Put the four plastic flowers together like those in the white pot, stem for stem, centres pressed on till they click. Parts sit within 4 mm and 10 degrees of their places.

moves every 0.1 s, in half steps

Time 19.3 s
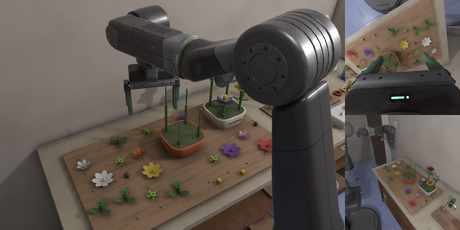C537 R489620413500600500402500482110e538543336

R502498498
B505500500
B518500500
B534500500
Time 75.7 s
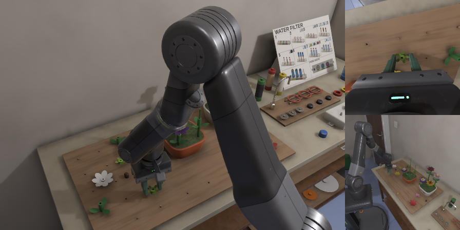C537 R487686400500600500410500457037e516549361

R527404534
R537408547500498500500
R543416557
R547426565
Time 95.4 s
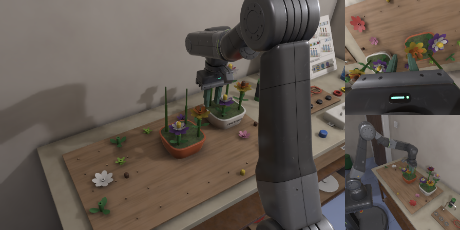C537 R538647460498600503408500460029e548545377

R593520534508480504500
R591532533508478504500
R587542533508478504500
R585548533508478504500
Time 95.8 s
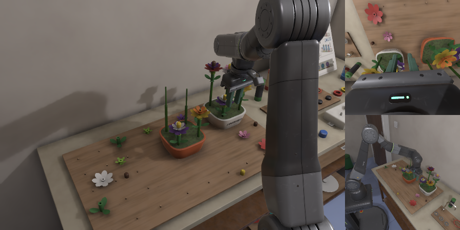C537 R558654468494599508416499445029e556547384

R583552533508478504500
R579554533508478506500
R575556533508478506500
R573560535508480504500
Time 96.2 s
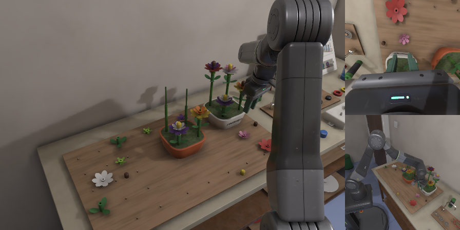C537 R576667475488599512427499432029e565555395

R563564541506480502500
R551566545502480502500
R535562541502482500500
R521554534502488500500
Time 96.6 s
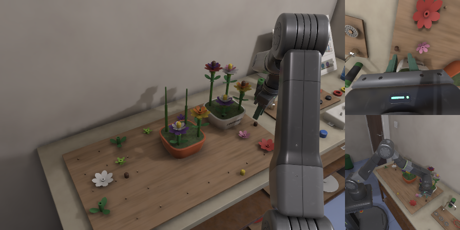C537 R588681485484598512438500422029e573567408

R508538522500492500500
R504524512
R500510504
hold
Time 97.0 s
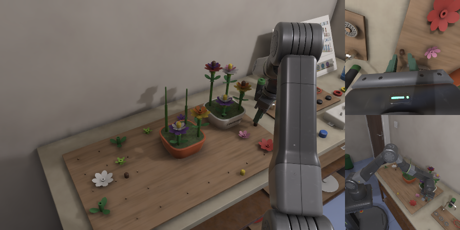C537 R589688489483598511441499419029e574573413

hold
hold
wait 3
R498496498
R496496498
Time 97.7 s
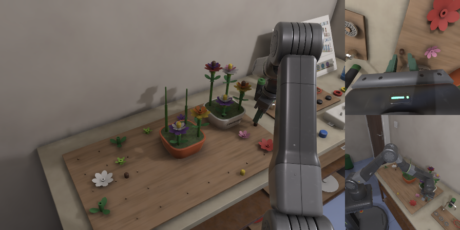C537 R589688489484598511441499419029e574573413

hold
hold
hold
R500510500
R498520502
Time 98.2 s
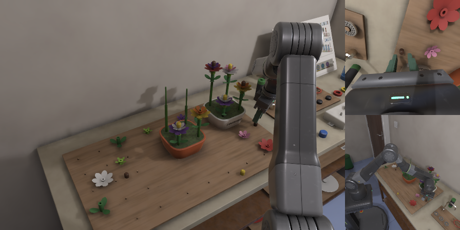C537 R589688489484598512441500419029e574573413

R498524502
R498522498502500498489
R500514498
R498506498500500500500
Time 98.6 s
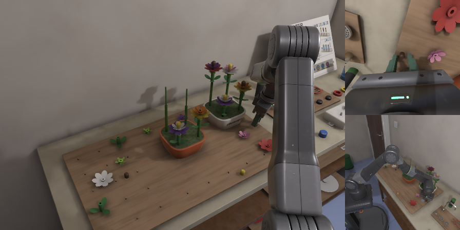C537 R589693489484598512441501419029e574575415

hold
hold
R500498498500500500483
hold
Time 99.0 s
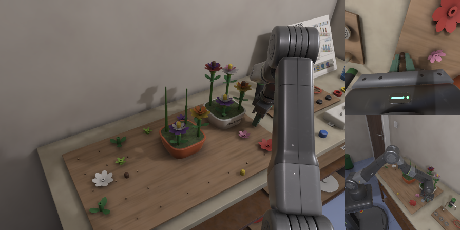C537 R589694489484598512441500419015e574576416

hold
hold
R498478494
R496456488
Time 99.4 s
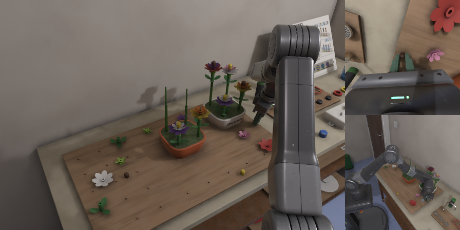C537 R588691489484598512441500419015e574575415

R485442468
R473436448
R461432441
R449434441
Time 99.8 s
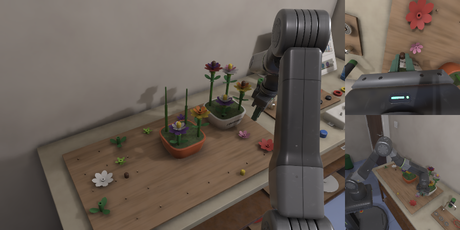C537 R582677478484598512441500419015e570562404

R437438449
R431438457
R427440463
R423442465
